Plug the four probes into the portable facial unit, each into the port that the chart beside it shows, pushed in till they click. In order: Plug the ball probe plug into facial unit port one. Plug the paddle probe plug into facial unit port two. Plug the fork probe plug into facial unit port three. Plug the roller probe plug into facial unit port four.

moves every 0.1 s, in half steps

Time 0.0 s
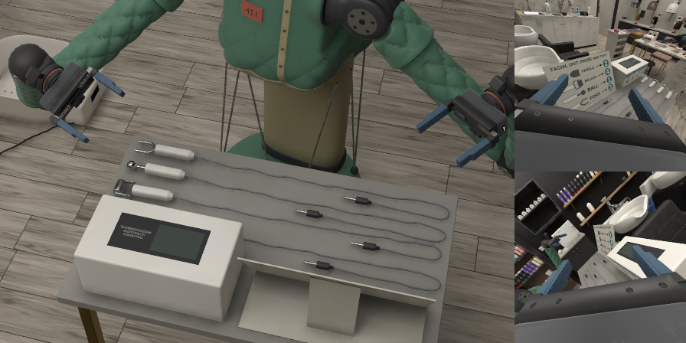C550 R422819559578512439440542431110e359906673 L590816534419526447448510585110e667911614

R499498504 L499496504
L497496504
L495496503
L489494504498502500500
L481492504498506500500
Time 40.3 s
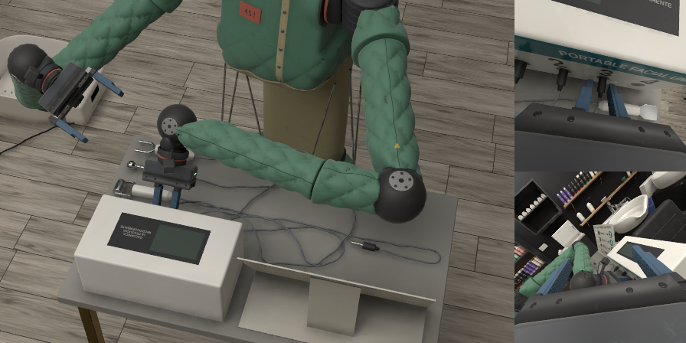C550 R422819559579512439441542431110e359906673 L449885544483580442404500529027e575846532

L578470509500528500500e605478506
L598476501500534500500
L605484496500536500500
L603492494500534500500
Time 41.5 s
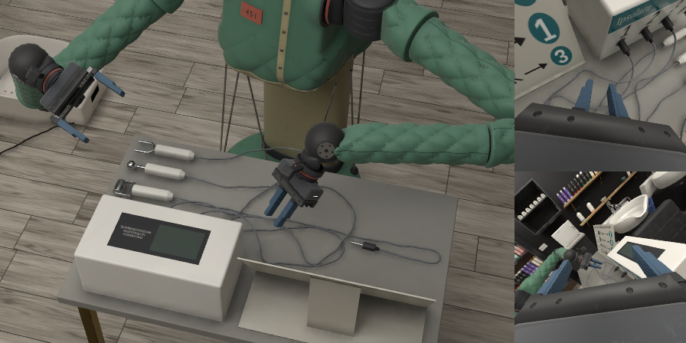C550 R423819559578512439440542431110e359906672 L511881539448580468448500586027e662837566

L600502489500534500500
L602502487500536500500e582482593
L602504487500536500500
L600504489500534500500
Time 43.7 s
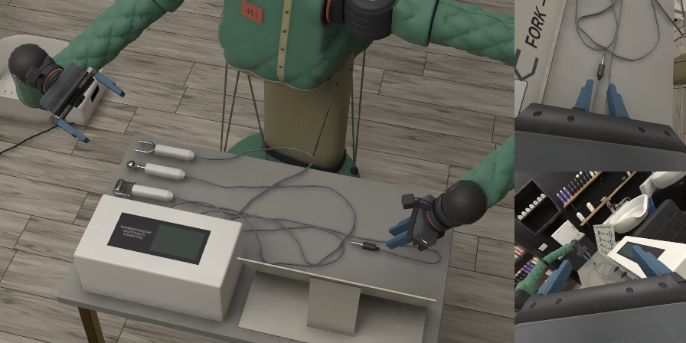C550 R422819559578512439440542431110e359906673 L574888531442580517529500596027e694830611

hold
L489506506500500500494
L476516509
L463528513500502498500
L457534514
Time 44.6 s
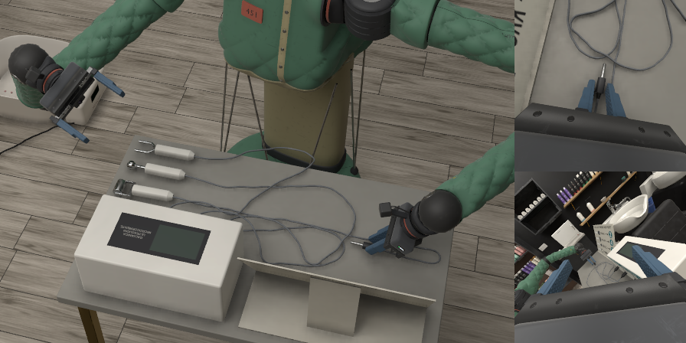C550 R422819559579512439441542431110e359906673 L564898534443580518530500595021e691832604

L495504503
hold
hold
L499496504500500500479
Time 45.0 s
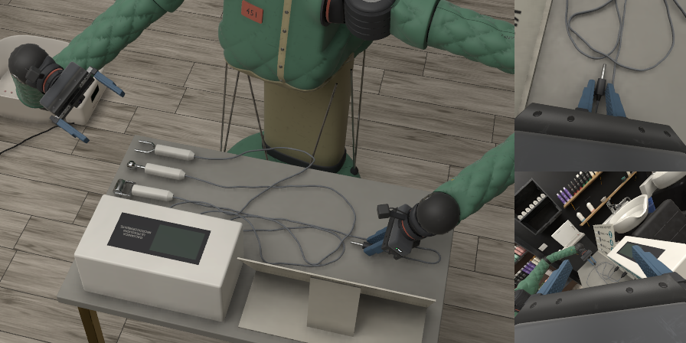C550 R422819559578512439440542431110e359906673 L563899534443580519531500595021e691832603

hold
hold
hold
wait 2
L500484502500492500500
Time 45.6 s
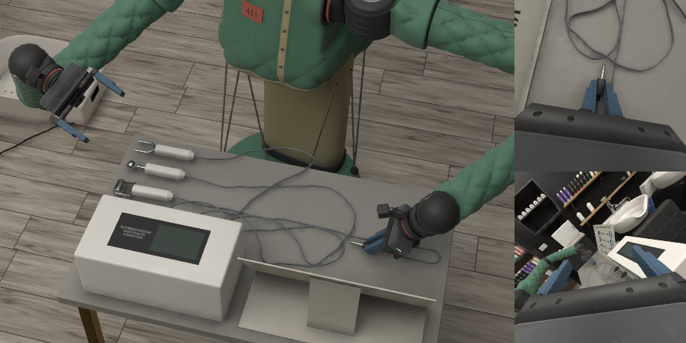C550 R422819559578512439440542431110e359906673 L563899534443580519530499595014e691832603

L497468504500486500500
L477448514500478500500
L453434523500472500500
L426440532500468500500
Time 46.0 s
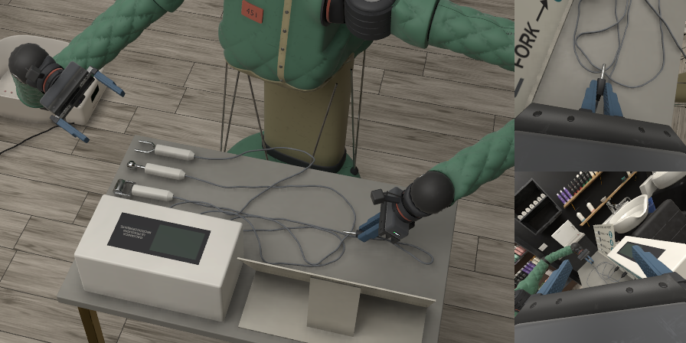C550 R422819559578512439440542431110e359906673 L557889537441580508513499599014e692831605

L411454538500468502500
L405470538500468502500
L401474538498468500500
L399480537500468500500e454512422
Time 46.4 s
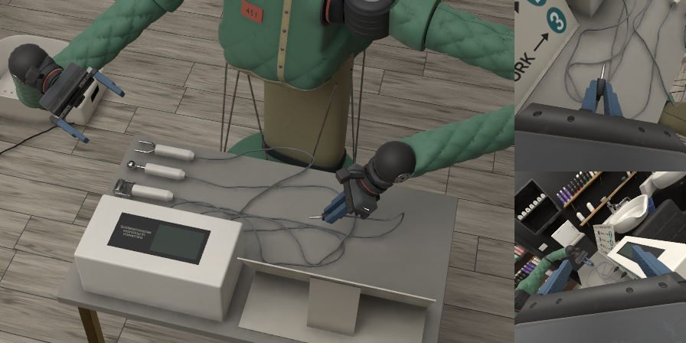C550 R422819559578512439440542431110e359906673 L537883544441580494491500600014e687832597

L397482537500468502500e444510414
L399484535500468502500e433510407
L400488533500468500500e422516399
L400488531500468500500e407516394
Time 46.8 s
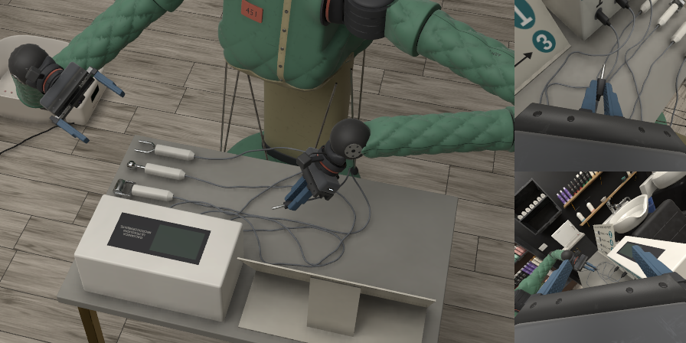C550 R422819559578512439440542431110e359906673 L516881551443580481468500595014e675835579

L396490531500468500500e390512387
L398492531500468500500
L396494531500468500500
L397494529500468500500
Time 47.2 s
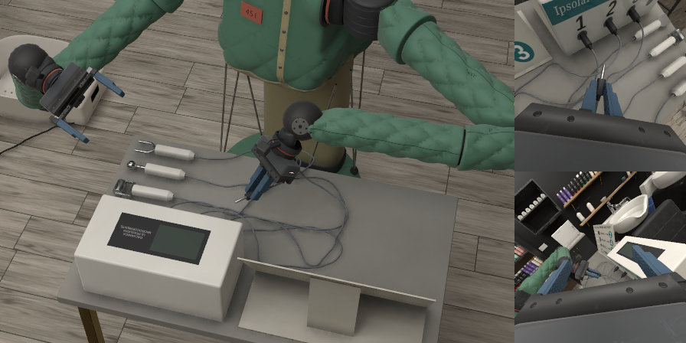C550 R422819559579512439441542431110e359906673 L494880556449580469447499585014e650837556

L399496527498468500500e341520408
L399496525498468500500e333514418
L397498525500468500500e328510430
L393502524500468500500e326514439
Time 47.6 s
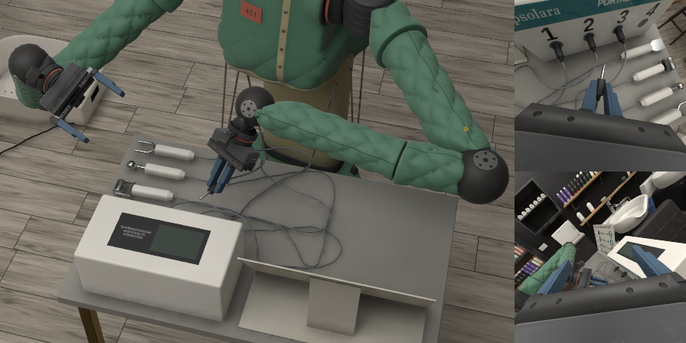C550 R422819559579512439441542431110e359906673 L476880561457580459431500573014e617840539

L394500520500468500500e330518454
L397502516498468500500e331518469
L395506514498468502500e339516479
L397510506500468502500e349514491
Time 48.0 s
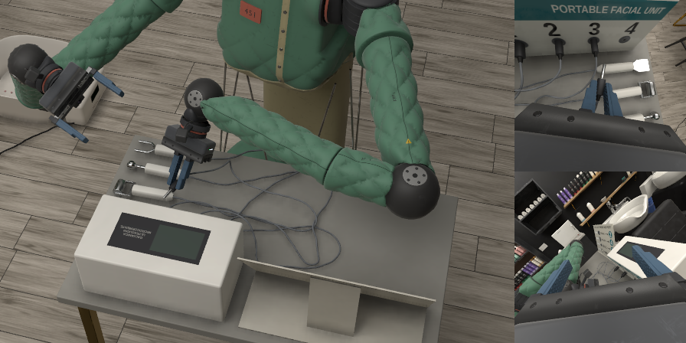C550 R422819559579512439441542431110e359906673 L453881564467580450416500555014e581843532

L401512497500468500500e359520501
L413518485500468500500e380524507
L434520475500470500500e413522509
L463516472500474502500e448508506
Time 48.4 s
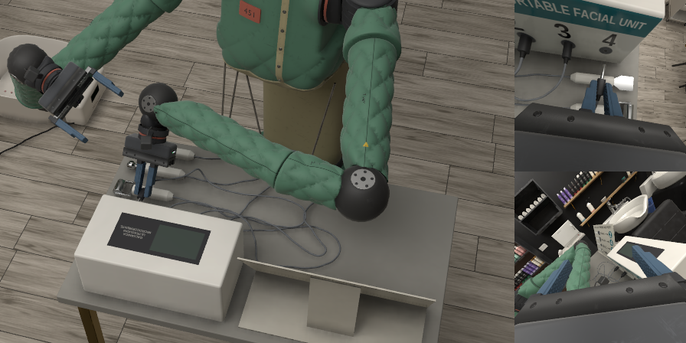C550 R422819559579512439441542431110e359906673 L433886560481580444405500531014e556846532

L484508477498480502500e471492502
L498502487e487494502
L501498496500496500500e494498501
hold
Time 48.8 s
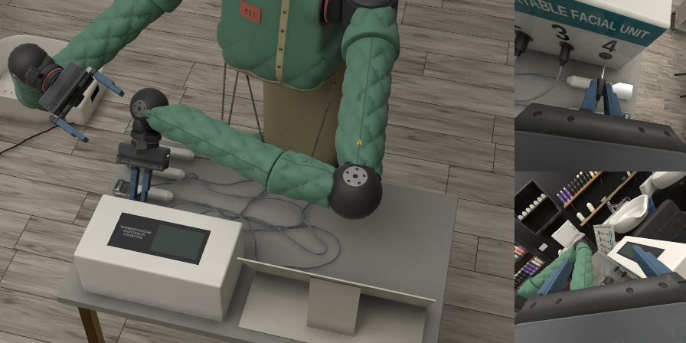C550 R422819559579512439441542431110e359906673 L432887558485580442403500525014e552844533

L502496500
hold
hold
L504498501
L506498499
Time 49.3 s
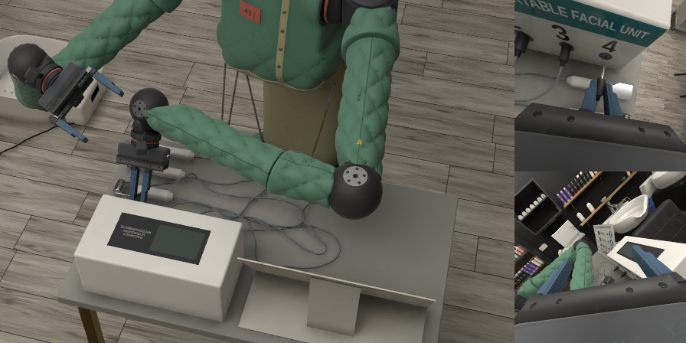C550 R422819559579512439441542431110e359906673 L432887558485580442403500525014e552844533

hold
hold
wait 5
L500498492500498500500
L497498483
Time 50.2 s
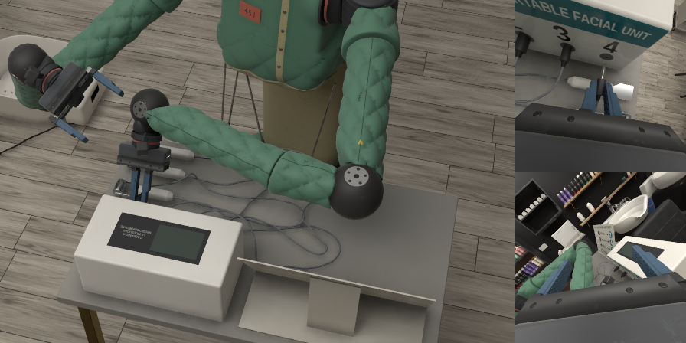C550 R422819559579512439441542431110e359906673 L432887557485580442403500525014e553844533

L496498479
L496498479
L496498479
L497498475
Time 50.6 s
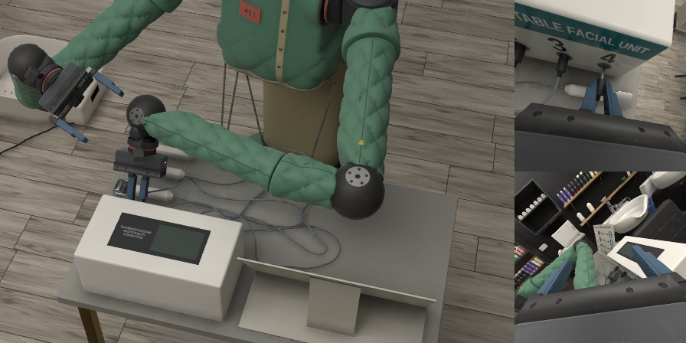C550 R422819559579512439441542431110e359906673 L431887553485580442403500524014e553844533

L497498473
L497498473
L497498475
L497498475
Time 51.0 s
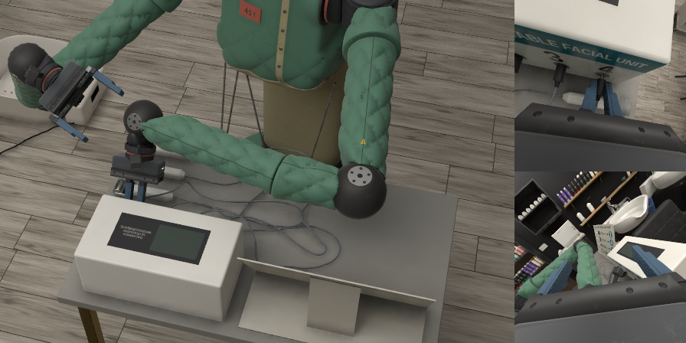C550 R422819559578512439441542431110e359906673 L430887548485581443403500525014e554844532

L498498479
L501498486
L503496496
L504496501
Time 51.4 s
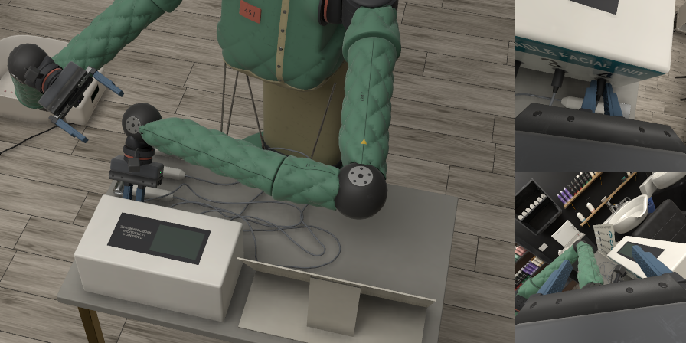C550 R422819559579512439441542431110e359906673 L429887547485581443403500525014e555844532

L504496503
hold
hold
L504496503500498500513
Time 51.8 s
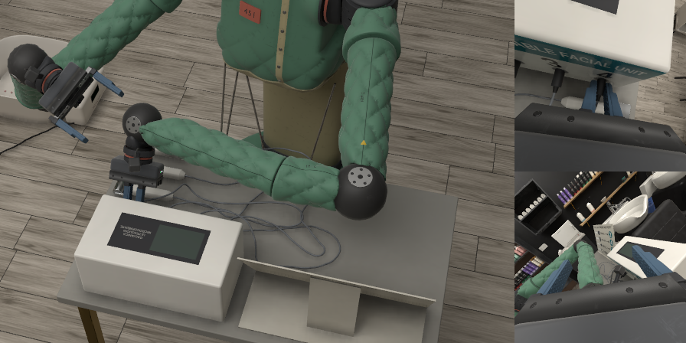C550 R422819559579512439441542431110e359906673 L429887547485580442403500525014e554844532

hold
hold
hold
L503492505
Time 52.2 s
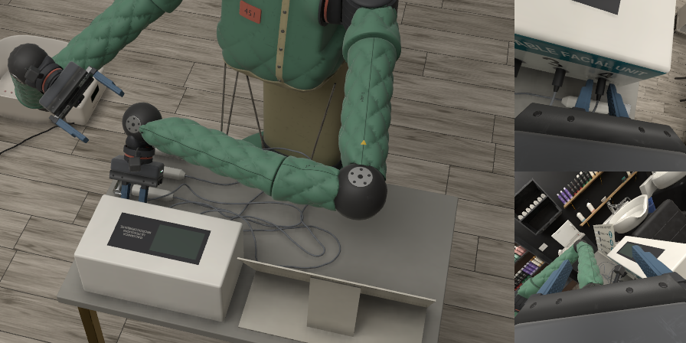C550 R422819559579512439441542431110e359906673 L429887547486580442403500524027e554844532

L506484509
L512470523
L522458541e500482498
L534454556500500500539e507460495
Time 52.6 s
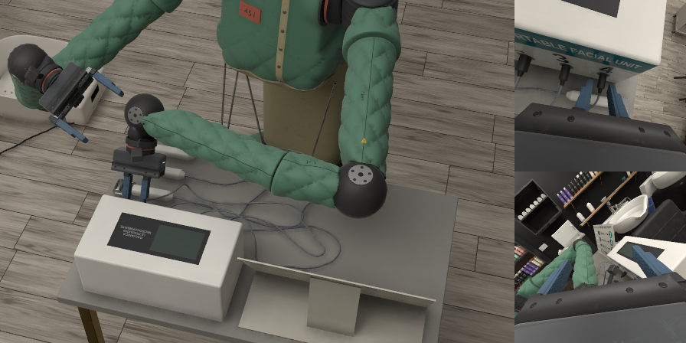C550 R422819559579512439441542431110e359906673 L431882551486580442403500524027e554841532

L547456560e511438496
Re505504495 L556460556e521430496
L565464554e533428496
L564468545e537446497
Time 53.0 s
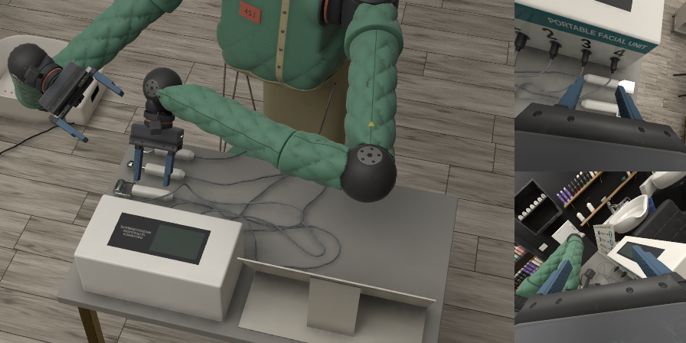C550 R422819559579512439441542431110e359906673 L442874563485580442403500524066e558826531

L562472537e532442502
L550478526e530444502
L535484517e522464502
L520492510
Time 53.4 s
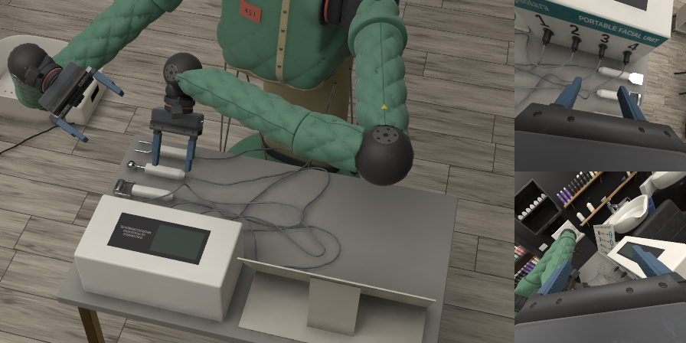C550 R422819559579512439441542431110e359906673 L452870569485580442403500524066e565815532

hold
hold
L504498501
hold
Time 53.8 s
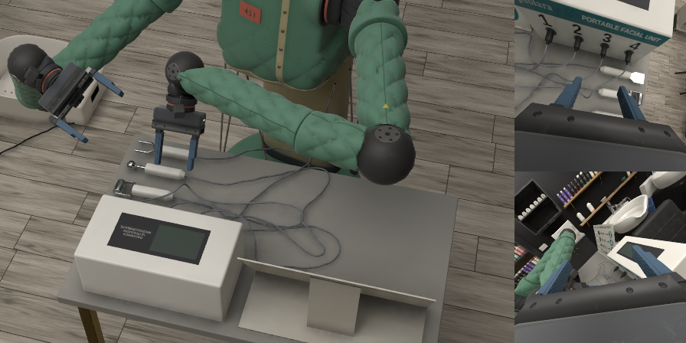C550 R422819559579512439441542431110e359906673 L453870569486580442403500524066e565815532

hold
hold
hold
hold
